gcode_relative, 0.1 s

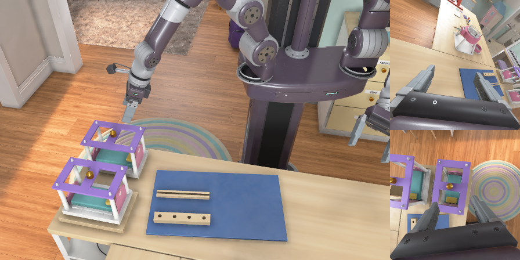R 180 -633 239, 2 -39 -92, -100 -2 -2, 79. L 449 70 268, 67 -52 -53, -41 -85 32, 94. Base. Camera 1100 -484 1007, -72 6 -69, 8 100 0

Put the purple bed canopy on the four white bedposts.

T1 G91 G1 X-2.6 Y9.2 Z1.6
